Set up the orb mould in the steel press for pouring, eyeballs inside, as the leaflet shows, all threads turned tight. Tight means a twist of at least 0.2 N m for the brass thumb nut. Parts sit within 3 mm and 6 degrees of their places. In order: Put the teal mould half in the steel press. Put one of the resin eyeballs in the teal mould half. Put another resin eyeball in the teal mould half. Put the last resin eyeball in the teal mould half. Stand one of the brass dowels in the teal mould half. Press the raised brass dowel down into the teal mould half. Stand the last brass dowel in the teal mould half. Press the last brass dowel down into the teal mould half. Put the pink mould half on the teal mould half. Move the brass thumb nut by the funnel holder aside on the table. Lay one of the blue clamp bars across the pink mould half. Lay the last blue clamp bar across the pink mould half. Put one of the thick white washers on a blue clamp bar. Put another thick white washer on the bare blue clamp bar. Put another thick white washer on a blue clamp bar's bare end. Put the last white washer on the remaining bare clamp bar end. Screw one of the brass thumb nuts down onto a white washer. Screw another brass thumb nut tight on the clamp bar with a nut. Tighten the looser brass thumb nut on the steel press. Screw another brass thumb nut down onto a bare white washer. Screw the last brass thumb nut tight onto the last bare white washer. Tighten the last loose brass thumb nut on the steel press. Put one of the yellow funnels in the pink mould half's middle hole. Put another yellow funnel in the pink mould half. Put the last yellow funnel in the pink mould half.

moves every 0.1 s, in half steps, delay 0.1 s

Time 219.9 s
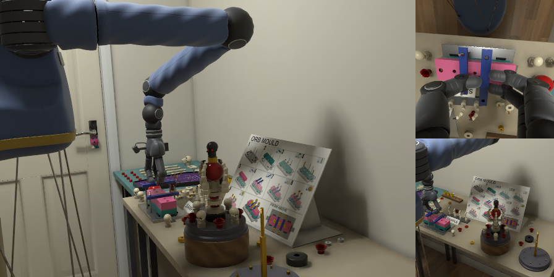C509 R450603648501600497462503592011t500483658i515517659m485516659e519471584

R500498502498500502500
R500500502
R498502502
R498504502
R498504502
R498504502
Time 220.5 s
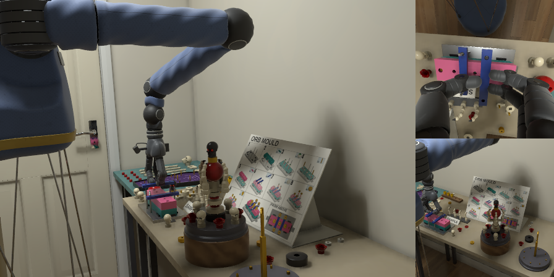C509 R450604648500600496462504592011t500483658i515517659m485516659e519471584

R498504502
R498502500
R498502500
hold
hold
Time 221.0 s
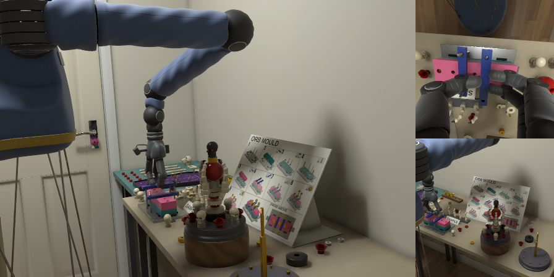C509 R450605648500600496462504592011t500483658i515517659m485516659e519473584

hold
R498502502
R496508501t500518489i500484492m500482489
R496512501
R498514500
R498516500
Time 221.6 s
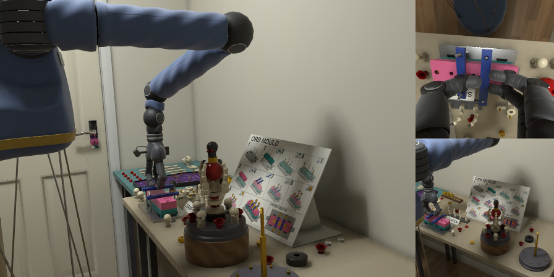C509 R450607648500600496462504592011t500483658i515517659m485516659e519474585

R498516500
R498512502
R498506502
hold
hold
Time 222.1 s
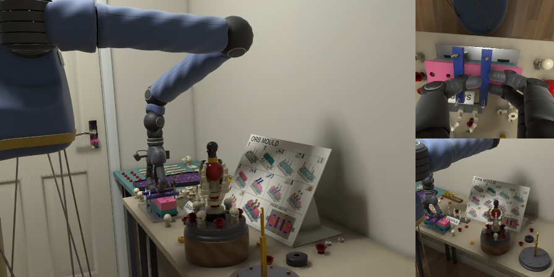C509 R450610648501600496462504592011t500483658i515517659m485516659e518477585

Rt500509495i500492496m500490495
Rt500500499i500499500m500499500
Rt500498500i500501500m500501500
R498502500t500497500i500503500m500503500
Rt500497500i500504500m500504500
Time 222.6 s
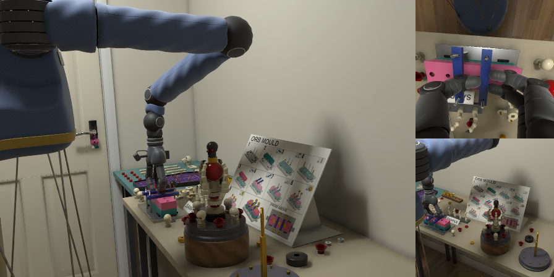C509 R450611648501600495462504592015t500481658i515518660m485518660e518477586

Rt500493501i500506500m500506500
Rt500492502
Rt500492502m500504500
Rt500493502
hold
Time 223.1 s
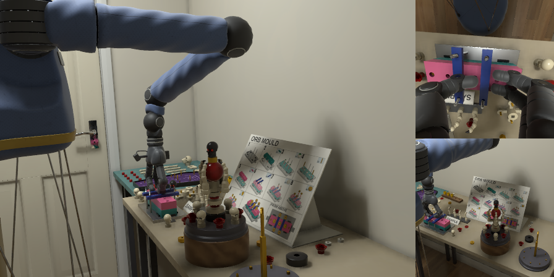C509 R450611648501600496462504592026t500476657i515524660m485524660e518477585

hold
Rt500495503
hold
Rt500496503
hold
R500498498
R500486498t500497503
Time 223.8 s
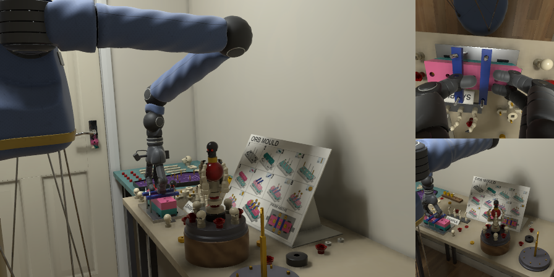C509 R450610648501600495462505592030t500472659i515524660m485524660e518477586

R500468500t500502500i500499500m500499500
R498450502t500511495i500493497m500493497e508462487
R504444511t500519490i500487494m500487494e505454493
R522452526502500498500t500502499i500499500m500499500e503458496
R542468545t500505498i500495499m500495499
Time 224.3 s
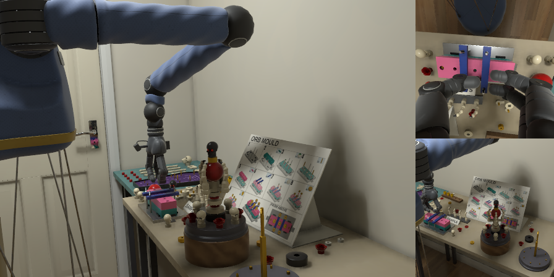C509 R453599650501600497462503592009t500484654i515516656m485516656e519468584

R561476562500500498500t500493505i500505504m500505504
R570488571500500498500
R573492576503500496500e496486512
R573498576
R574502574503500496500
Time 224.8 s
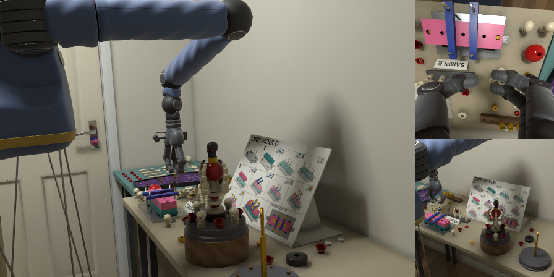C509 R471596668502600498462503592020t500478658i515520660m485520660e518463587

R574506574505500497500
R574508574505500495500e488508526
R576512574e485508534
R574514574503500496500
R573514576505500495500
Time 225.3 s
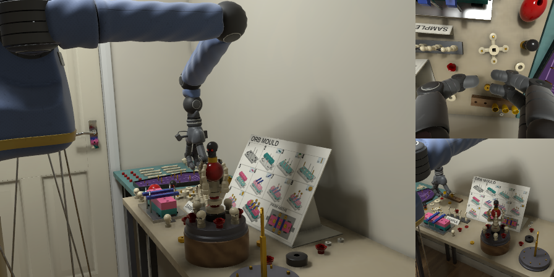C509 R490599686504600499462502593020t500478659i515520660m485521660e515465593

R574516574e477516545
R572518574503500494500
R572518574
R572520574503500496500
R574516574505500495500e460528561
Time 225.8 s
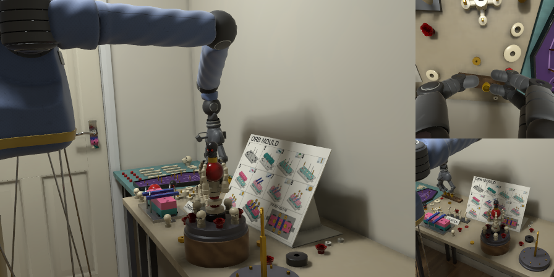C509 R510603706506600501462502593020t500478659i515520660m485521660e508470606

R570518571e452530563
R568520569505500495500e447538569
R559522562e443548566
R545522547503500494500e449562555
R532522531e457564540
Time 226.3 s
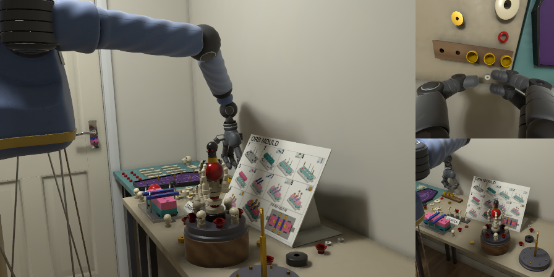C509 R528609724508600503462500593021t500478659i515520660m485521660e496478622

R516520517e468544525
R505514505
hold
hold
hold
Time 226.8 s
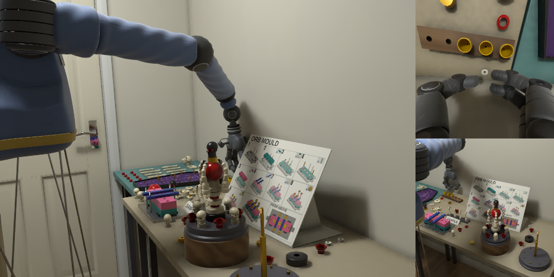C509 R532613727509599504462500593021t500478659i515520660m485521660e490486628

hold
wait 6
R499498496
hold
hold
R496496499
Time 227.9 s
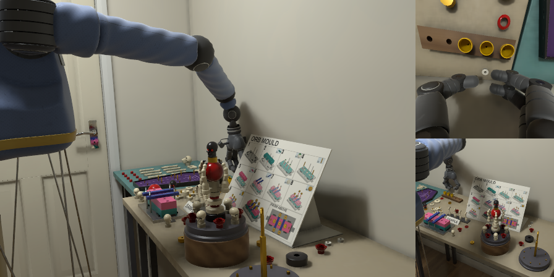C509 R532613727510599504462500593021t500478659i515520660m485521660e490486627

R496498499
R498506500
R498518498
R498534498
R498544498
R496542497
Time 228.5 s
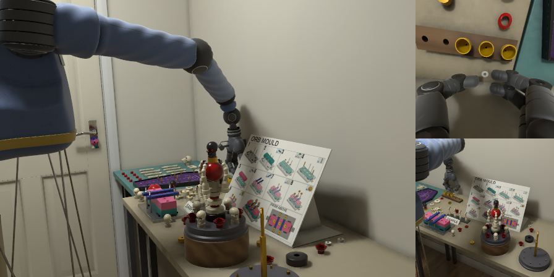C509 R532618727509599504462500593021t500478659i515520660m485521660e487492629

R498532498
R498520498
R496510497
R496502497
R498500498
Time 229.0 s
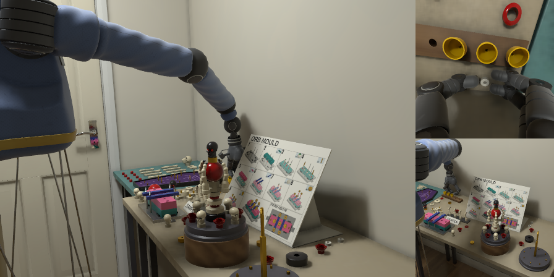C509 R532625727510599504462500593021t500478659i515520660m485521660e485496631

Rt500506500i500496500m500496500
Ri500495500m500495500
Rt500506500i500495500m500495500
Rt500504500i500495500m500495500
Rt500503500i500495500m500495500
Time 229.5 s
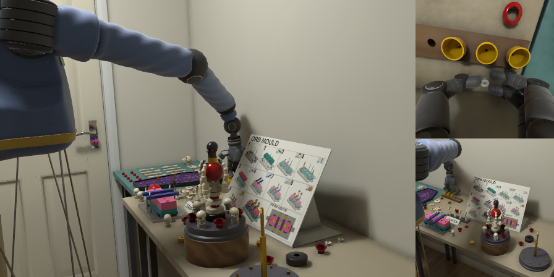C509 R532626727510599504462500593011t500483659i515516660m485517660e484496631

Rt500498500i500495500m500500499
Ri500495500m500500499
Ri500495500
Rt500501500i500500499m500499500
Rt500504499i500500499m500497500
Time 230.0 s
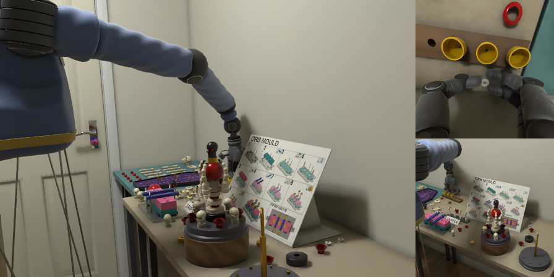C509 R532626727510599504462500593008t500482659i515510660m485515660e484496631

Rt500506500i500498500m500495500
Rt500501500i500500501m500499500
Rt500502499i500499500m500498499
Rt500502497m500497497
Rt500504498i500498499m500496498
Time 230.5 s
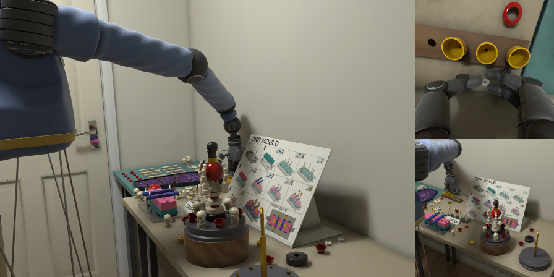C509 R532626727510599504462500593006t500484659i515509660m485515661e484496631

hold
Rt500503499m500495498
hold
hold
R496490497
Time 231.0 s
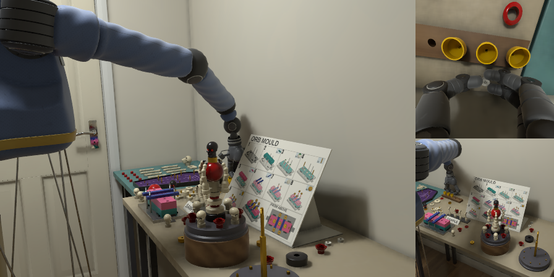C509 R532626727510599504462500593004t500485659i515507659m485516661e484496631

R496482497
R498476498
R496472497
R495458495500498500500
R492444489500494500500
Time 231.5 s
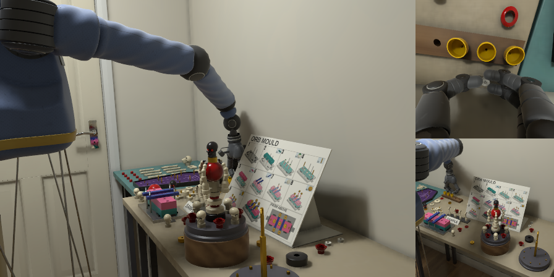C509 R532622727510599504462500593004t500485659i515507659m485516661e487493629

R482442473500490500500e544448464
R468446457500488502500e553440447
R453454436500486502500e564446429
R441462422500484502500e565456419
R434470415500482502500e559464416
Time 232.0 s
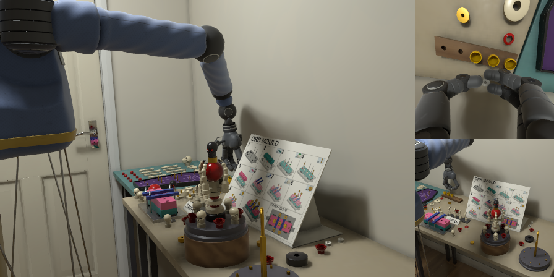C509 R526608719510599505454500589004t500485659i515507659m485516661e501478616

R432474415500484502500e550468427
R432482415498484502500e539472431
R432482415498482502500
R430484414497482504500
R430484414497484504500
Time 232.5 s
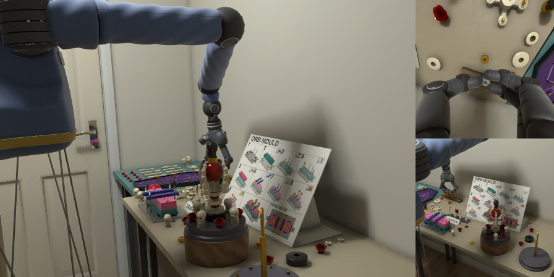C509 R509603696510599507441500581004t500485659i515507659m485516661e514468595

R430488414498484502500e525482443
R432488415500482502500e520480448
R432488415500482502500
R430488414498482502500
R430488414498484502500
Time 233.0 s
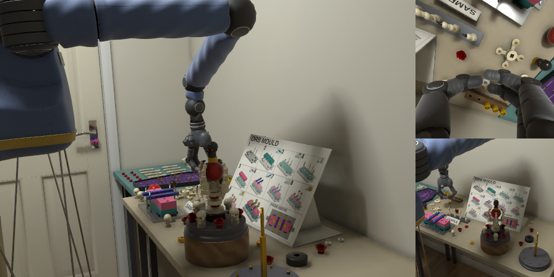C509 R491599673508599509429500570004t500485659i515507659m485516661e521462579

R432492417498484502500e512490459
R434494417498484502500e510490463
R437494422498484502500e509494465
R445496435498486502500e509502469
R457500449498490500500t500502499m500494497e508504475
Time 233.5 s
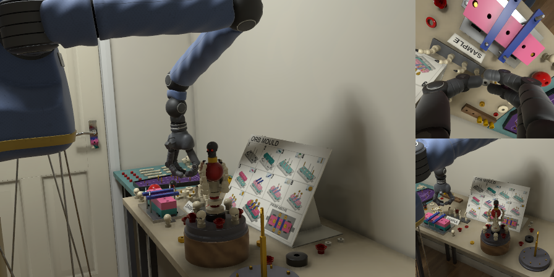C509 R473597649506599509418500558004t500485659i515507659m485516661e525459567

R469508465498494500500e504510486
R482508483e502508490
R493506495498498502500e503506492
hold
R498496502500500500500
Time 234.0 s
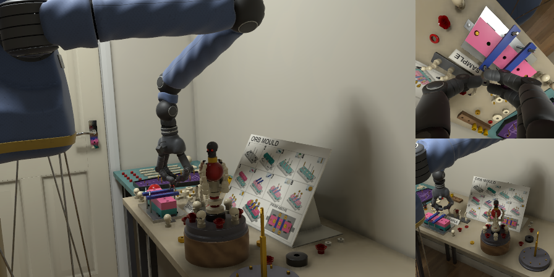C509 R467599643506599509416500554004t500484659i515507659m485515661e525461566

hold
R498496502
hold
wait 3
R497498504
hold
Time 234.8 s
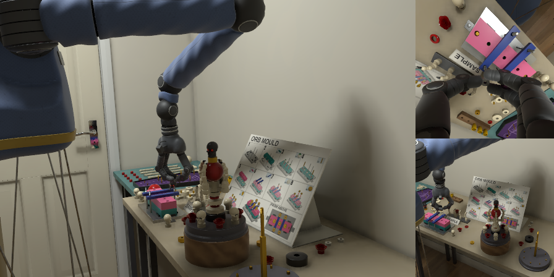C509 R468599643506599509416500554005t500484659i515507659m485515661e525460566

hold
R498498502
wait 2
R493500493502500500500
R488502484
R487506480504500501500
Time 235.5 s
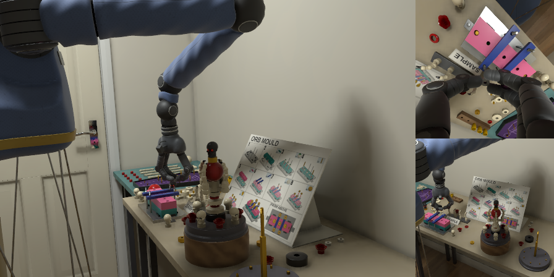C509 R467599643505599509416500554005t500484659i515507659m485515661e525461565

R489510482504500501500
R492512489
R494510497502500500500
hold
hold
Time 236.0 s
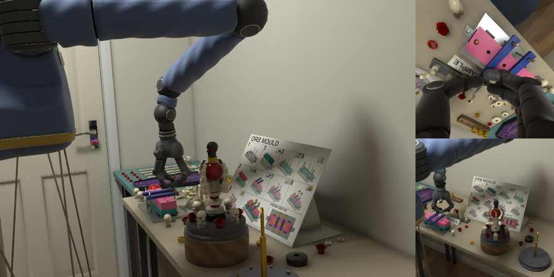C509 R465602639505599512416498554005t500484659i515507659m485515661e526464561

hold
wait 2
R498500500
hold
R496502501
R496502501
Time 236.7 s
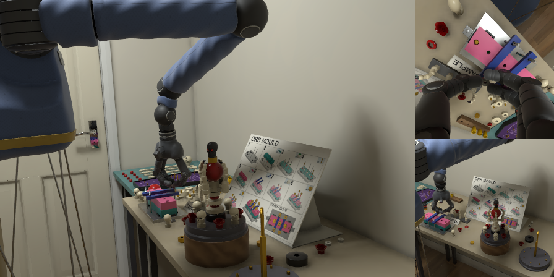C509 R465602639505599512416497554005t500484659i515507659m485515661e526465561

R498504502
hold
R498502500
R498502500
hold
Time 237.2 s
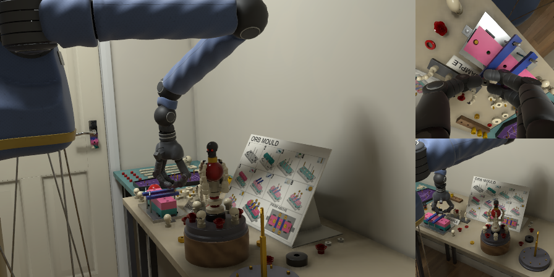C509 R465603639505599512416497554005t500484659i515507659m485515661e526466561

hold
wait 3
R496504501
R496510501
R498512502
R498512502
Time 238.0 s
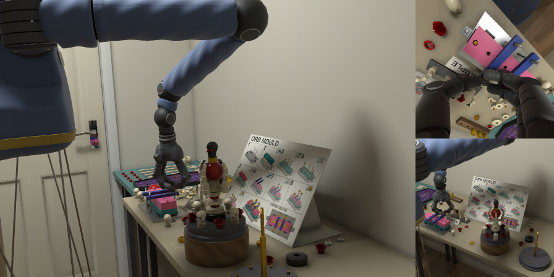C509 R465605639505599512416497554005t500484659i515507659m485515661e526468561

R498510500
R496506499
hold
R496500501
hold
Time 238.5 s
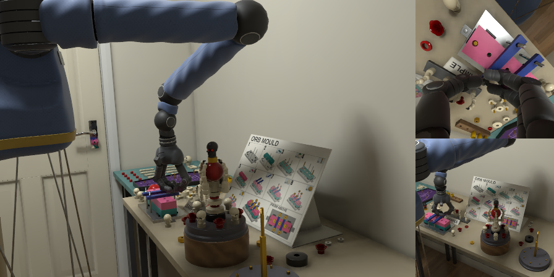C509 R465607639505599512416497554005t500484659i515507659m485515661e526469561

hold
Rt500502499m500496498
Rt500501500m500499499
Rt500499500i500501500m500501500
Rt500498500i500503500m500502500
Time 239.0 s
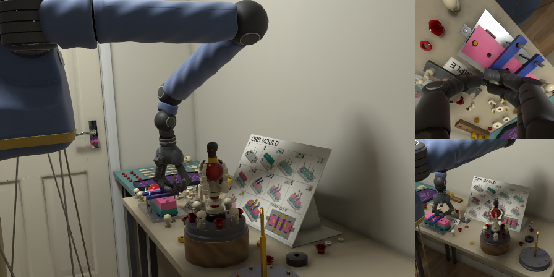C509 R465608639505599512416497554005t500484659i515507659m485515661e526470561

Rt500496500i500504500m500504500
Rt500492500i500513501m500508500
Ri500513501m500506500
hold
Rt500499499
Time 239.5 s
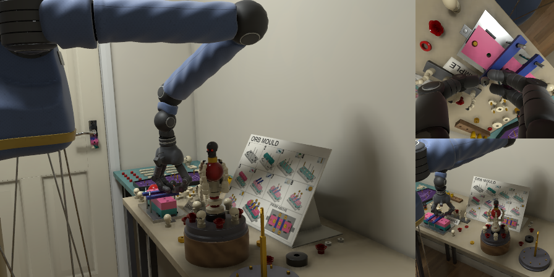C509 R465608639505599512416497554020t500477659i515517660m485522661e526470561

hold
Ri500501500
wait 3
R498486502e502484498
R498472502t500499500i500501500m500501499
R500462500498496500500
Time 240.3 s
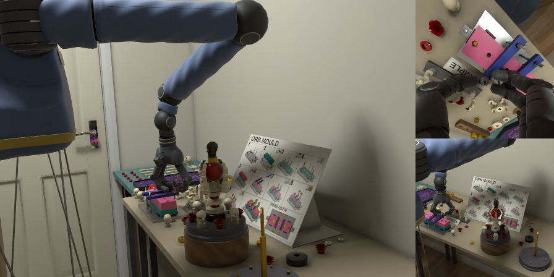C509 R465606639505599512416497554024t500476658i515522660m485523661e526466561

R505464497498488500500
R526472490498472500500
R548482479498454502500
R562492467498438502500e510474421
R569496462498430500500e508468422
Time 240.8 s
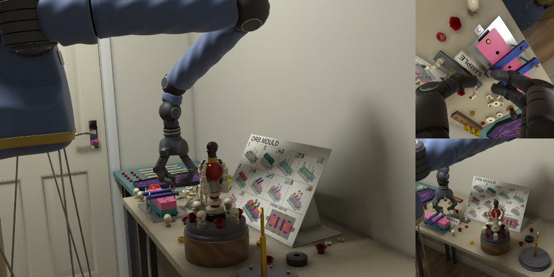C509 R470599636502599511407498537026t500475658i515523660m485524660e527460554

R567496462498428500500e504470432
R567498458498424500500e502470438
R566502455498424498500e500472445
R562504449498424498500e499472451
R563504443496420497500
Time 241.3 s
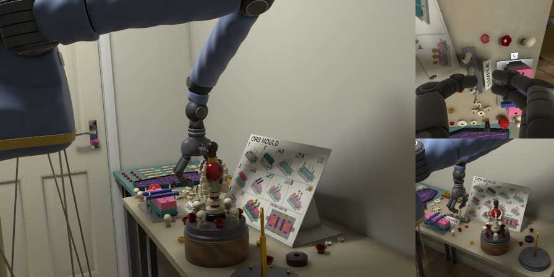C509 R491599624495600508407498464026t500475658i515523660m485524660e528450535

R560508440497420495500
R558508436499418496500e495474465
R553510433499418496500e495474467
R551510431499416496500e495474467
R545512428499416496500e495476467
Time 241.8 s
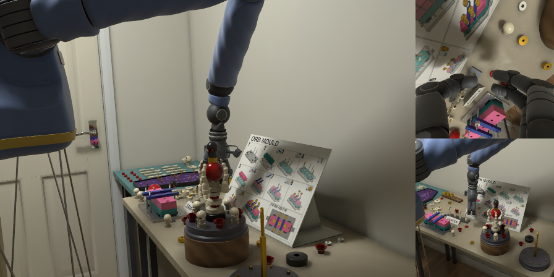C509 R507602606494600502456499410026t500475658i515523660m485524660e527443526

R542512424501416496500e493476465
R536512421501416496500e492478458
R533512420501418494500e492482458
R529514419501420494500e494494448
R526514423503420496500e493512426
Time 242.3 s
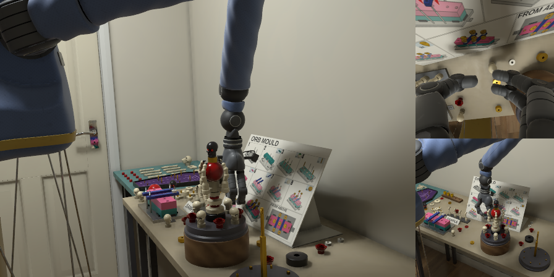C509 R517606587497600499523500403026t500475658i515523660m485524660e525438518

R521518428502428498500e492538408
R514522437502436498500e490554405
R509522457500454498500e493554428
R501520478500472498500e495544453
R499512494500486498500e498528475
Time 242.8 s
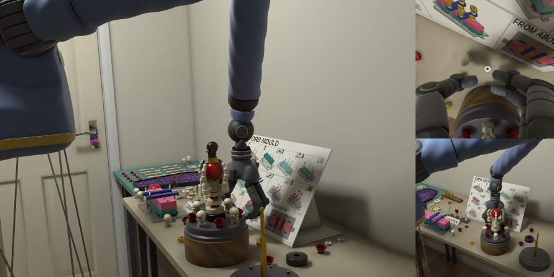C509 R522612570499600500575501434026t500475658i515523660m485524660e523446497

hold
R498496502
hold
hold
hold
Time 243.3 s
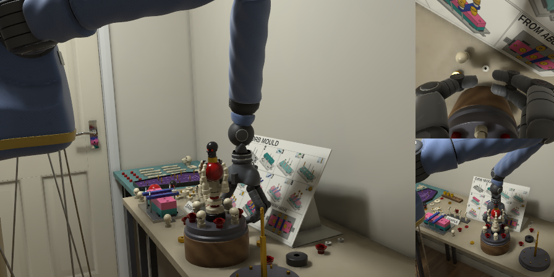C509 R522613569500600500579500438026t500475658i515523660m485524660e523449494

hold
R498498502
R498508500e501518496
R500520500e500536486
R500534498e499556478
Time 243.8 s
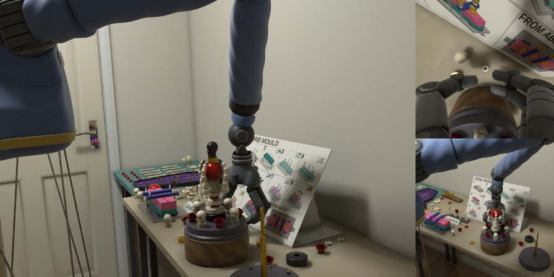C509 R522615569500600500579500438026t500475658i515523660m485524660e523450494

R500542498e498568473
R498540500e496572473
R498532502e496566475
R496522501
R496510499
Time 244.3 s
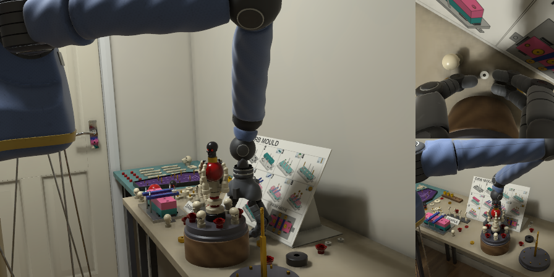C509 R523625568500600500579500438026t500475658i515523660m485524660e522466488

R498504502
hold
hold
Rt500504500i500495499m500496500e495518483
Rt500505500m500495500
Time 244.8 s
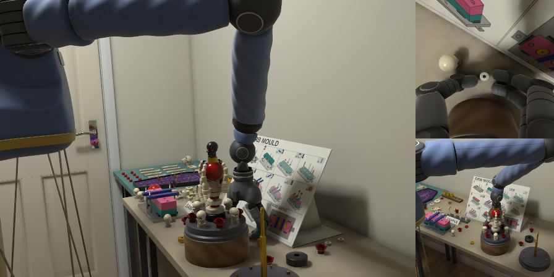C509 R523626569500600500579500438025t500476658i515523660m485523660e522469487

Ri500495500
Rt500503500i500495500m500495500
Rt500503500i500496500m500495500
Ri500495500
Rt500503500i500495500m500495500
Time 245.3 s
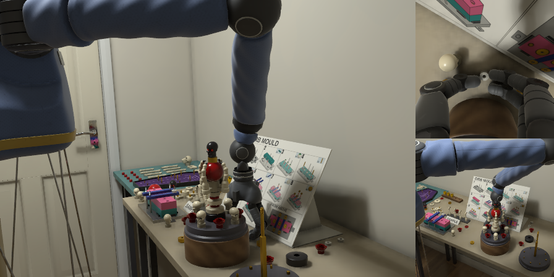C509 R523626568500600500579500438012t500481658i515516660m485516660e522470486

Rt500504500i500495500m500495500
Rt500499500i500501500
Rm500495500
Rm500495500
Rt500502499i500499499m500501500
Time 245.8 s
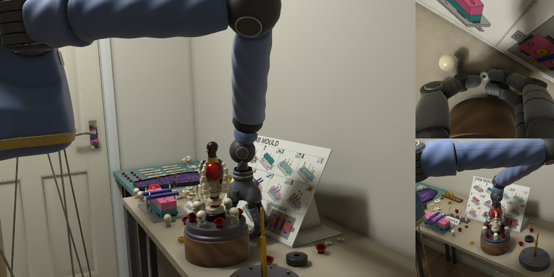C509 R523626568500600500579500438009t500481659i515515660m485509660e521469486

Rt500504499i500497499m500500499
Ri500496499
hold
Rt500503499
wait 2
R498490502e497506493
R498482502
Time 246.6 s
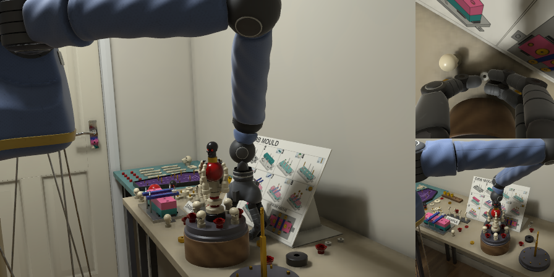C509 R523626568500600500579500438007t500483659i515515661m485509659e521469486

R498476500e492508474
R498468502500498500500e490508472
R493454505500494500500
R488440514500490500500
R475438533498488500500
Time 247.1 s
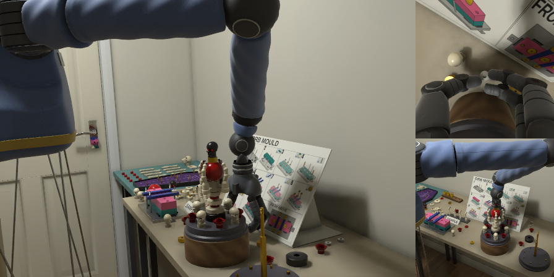C509 R522619569500600501580500440007t500483659i515515661m485509659e520469481

R458444552498484500500
R445456570500482500500
R437464583500480500500e523488574
R430472586500478502500e525490589
R427476590500478502500e524490597
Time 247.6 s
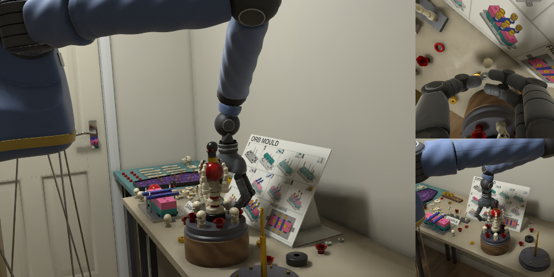C509 R512607583501600500588500452007t500483659i515515661m485509659e524463493

R428480588500478500500
R428482588500480500500
R428482588500480500500
R430482588500478500500
R428484588500478502500e504496608
